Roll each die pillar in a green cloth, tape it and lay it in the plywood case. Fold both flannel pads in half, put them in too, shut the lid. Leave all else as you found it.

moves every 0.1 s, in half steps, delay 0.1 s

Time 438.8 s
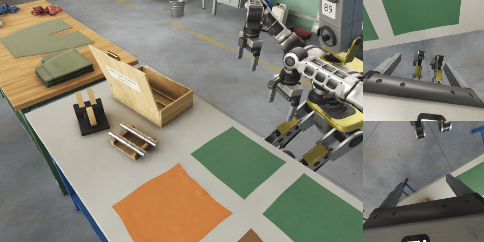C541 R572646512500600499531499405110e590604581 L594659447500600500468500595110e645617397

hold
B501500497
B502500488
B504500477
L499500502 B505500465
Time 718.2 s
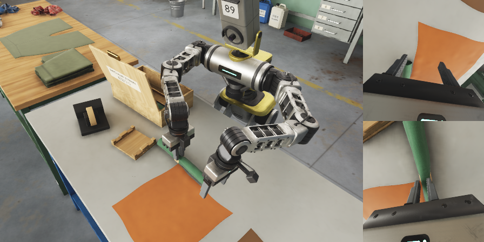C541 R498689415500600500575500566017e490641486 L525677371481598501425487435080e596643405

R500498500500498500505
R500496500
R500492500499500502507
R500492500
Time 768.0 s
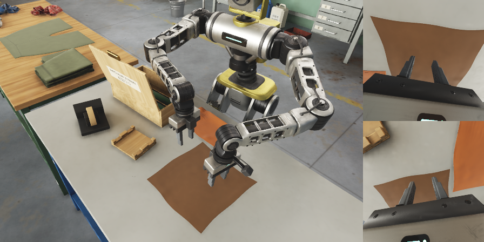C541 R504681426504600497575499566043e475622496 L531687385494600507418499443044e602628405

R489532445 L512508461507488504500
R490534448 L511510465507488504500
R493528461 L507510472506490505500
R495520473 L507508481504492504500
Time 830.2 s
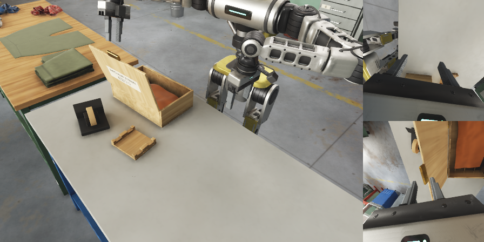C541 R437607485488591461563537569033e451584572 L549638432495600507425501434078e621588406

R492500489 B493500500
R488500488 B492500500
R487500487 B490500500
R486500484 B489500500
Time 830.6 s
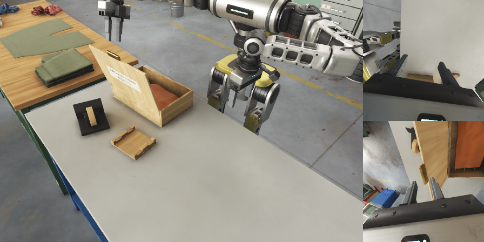C541 R437607485488591461563537569033e452584572 L551638434495600507425501434078e623588408

R485500481 B488500500
R483500480 B487500500
R481500480 B486500500
R481498480 B486500500
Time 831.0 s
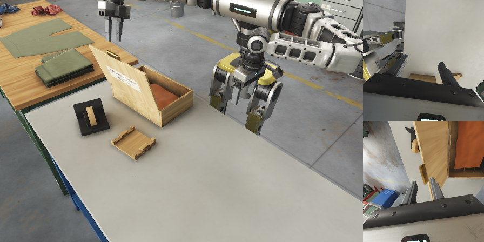C541 R437607485489592461563537569033e455584572 L555638438495600507425501434078e626588412

R480498477 B485500500
R480500477 B484500500
R480500477 B484500499
R478498476 B484500499
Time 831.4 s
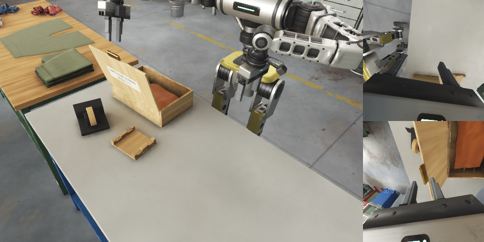C541 R437607485489592461563537569033e459584571 L559638443495600507425501434078e630588417

R477500475 B483500500
R477502475 B483500500
R478500476 B483500500
R478500476 B483500500
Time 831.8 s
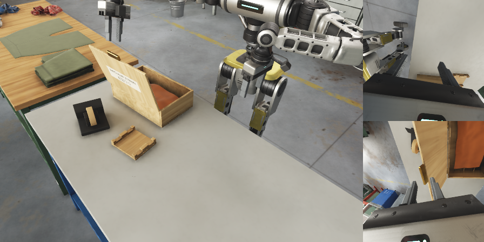C541 R437607485489591461563537569033e463584570 L564638449495600507425501434078e635588422

R478500476 B484500500
R480500477 B485500500
R480500477 B485500500
R479500479 B485500500
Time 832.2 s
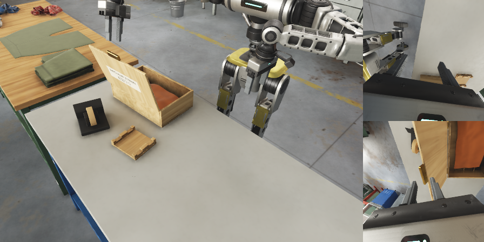C541 R437607485489591461563537569033e468583569 L569638454495600507425501434078e640588427

R483500480 B486500500
R485500481 B487500500
R484500483 B488500500
R486500484 B490500500
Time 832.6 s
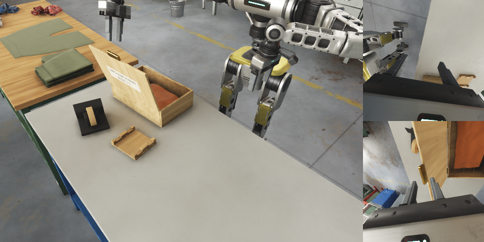C541 R438607485489591461563537569033e473582567 L573638458495600507425501434078e644588432

R487500487 B491500500
R488500488 B492500500
R492500489 B493500500
R493500492 B494500500
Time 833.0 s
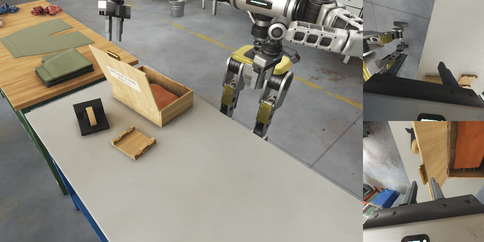C541 R438606486489591461563537569033e477581566 L575638461495600507425501434078e647588435

R494500495 B496500500
R497500496 B497500500
R499500497
hold
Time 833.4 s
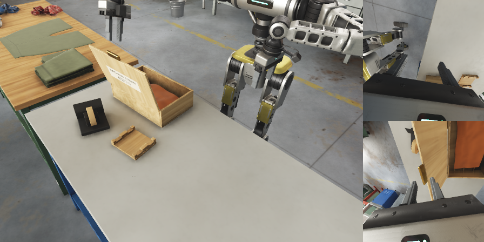C541 R438607486489591461563537569033e478581565 L577638462495600507425501434078e648588436

hold
hold
R501504498
R500508496
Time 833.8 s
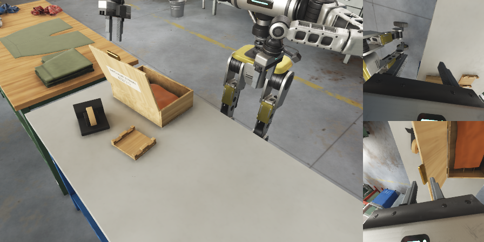C541 R438607486488591461563537569033e479581565 L577638462495600507425501434078e648588436

R499510493
R498510495
R498510495
R498510495498498499500
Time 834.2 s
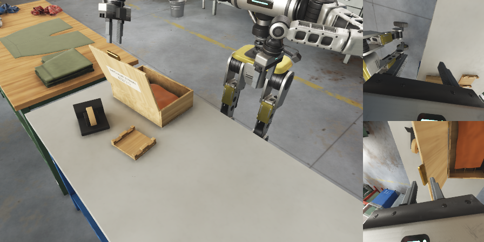C541 R438609484489591461563537569033e479582564 L577638462495600507425501434078e648588436

R501510494
R500510496498500499497
R498510495500500500497
R498510495
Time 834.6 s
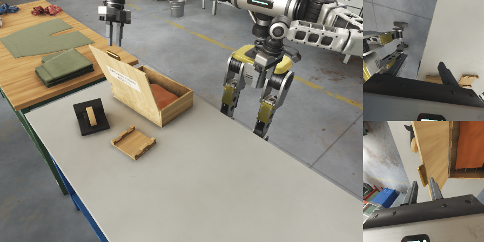C541 R437611483489591460562537569030e479583564 L577638462495600507425501434078e648588436

R498510495
R497510496
R497512496
R497512496
